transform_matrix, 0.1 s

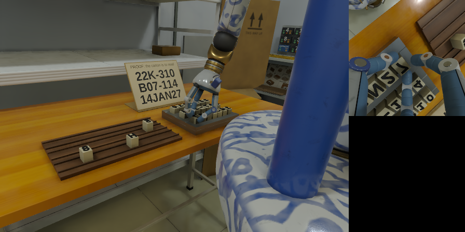R 411 207 54, -22 34 -91, 47 86 20, 25, tips 0 -24 146, 13 8 143, -20 12 146. Base. Camera -266 293 315, 93 -3 -37, -2 -100 5
matrix: -0.855 0.468 -0.225 0.411 0.382 0.860 0.338 0.207 0.351 0.203 -0.914 0.054; gripper: 0.025; thumb: 0.000 -0.024 0.146; index: 0.013 0.008 0.143; middle: -0.020 0.012 0.146
base: 0.000 0.000 0.000

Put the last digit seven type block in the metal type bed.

matrix: -0.855 0.468 -0.224 0.411 0.382 0.860 0.338 0.207 0.351 0.203 -0.914 0.054; gripper: 0.029; thumb: 0.000 -0.026 0.145; index: 0.016 0.009 0.143; middle: -0.021 0.013 0.145
